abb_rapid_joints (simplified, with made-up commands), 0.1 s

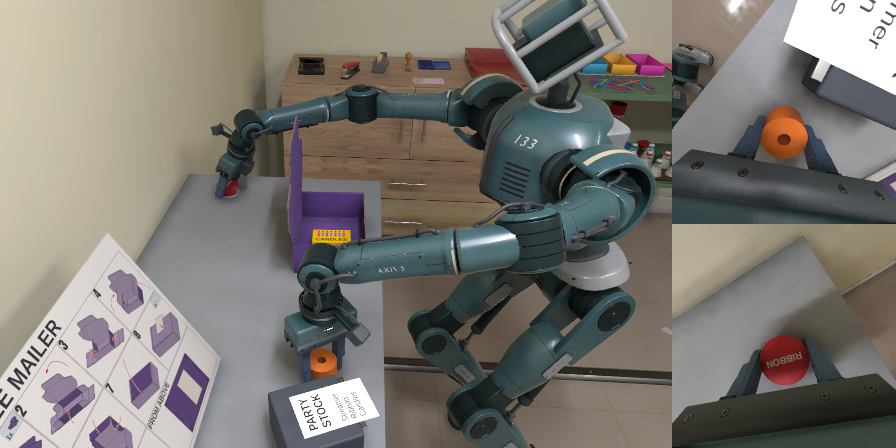R joints 85 34 -87 44 -111 71 -131, 683 -403 20, 32 -24 -92, -59 -81 0, 58. L joints 106 34 -124 65 113 -74 -50, 582 286 28, 0 1 -100, 96 27 0, 50. Torso joints 277. Base. Camera 733 932 739, -22 -81 -54, -97 25 1
T_ROB_R: MoveAbsJ [84.9,34.1,-87.3,44.1,-110.6,70.9,-130.5], v10, fine, tool0;
T_ROB_R: g_MoveTo 57.6;
T_ROB_L: MoveAbsJ [105.7,33.6,-124.1,65.1,112.8,-74.0,-50.0], v10, fine, tool0;
T_ROB_L: g_MoveTo 50.0;
Set_torso [276.7];
Set_base [0.0,0.0,0.0];

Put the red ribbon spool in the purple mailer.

T_ROB_R: MoveAbsJ [88.1,34.6,-86.9,45.0,-110.1,74.3,-131.2], v200, fine, tool0;
T_ROB_R: g_MoveTo 54.9;
T_ROB_L: MoveAbsJ [108.5,34.0,-122.5,65.1,113.1,-77.8,-50.1], v200, fine, tool0;
T_ROB_L: g_MoveTo 48.9;
Set_base [-0.1,0.0,0.0];
